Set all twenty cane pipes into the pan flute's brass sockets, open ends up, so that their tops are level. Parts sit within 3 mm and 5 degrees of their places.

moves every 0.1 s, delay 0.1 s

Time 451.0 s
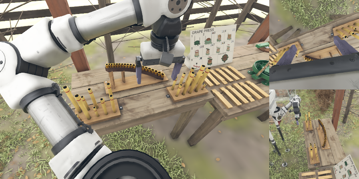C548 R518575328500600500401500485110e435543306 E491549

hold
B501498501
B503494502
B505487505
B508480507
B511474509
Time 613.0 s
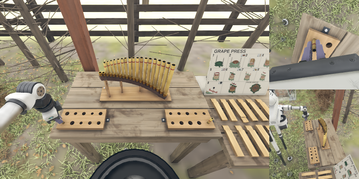C548 R406645325500600500445500583011e410572236 E500549

R500487500
R502474502
R510464508
R519460516
R527459524
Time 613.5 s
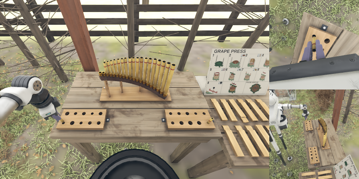C548 R407638326500600500444500583011e410567236 E500549

R531460528
R534461530
R534463531
R535464531
R536465532
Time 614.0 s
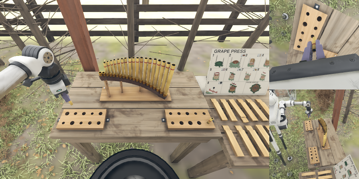C548 R423615340500600500444500583011e411556251 E500549

R536466532
R537467532e511486539
R537468533
R537470534
R537475533
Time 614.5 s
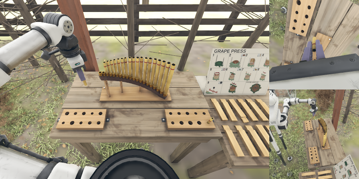C548 R440599355500600500444500583011e417547270 E500549

R535481531
R528490525
R520496519
R511500511
hold
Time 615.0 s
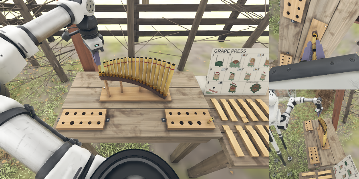C548 R457589371500600499444500583011e425542287 E500549

hold
hold
hold
R501503501
R503507502
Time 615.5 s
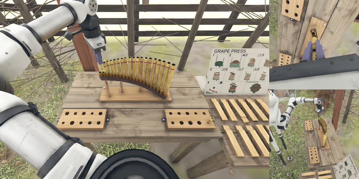C548 R458590372500600500444500583011e426542289 E500549

R503513502
R501518501
R500520500
R500519500
R500512500
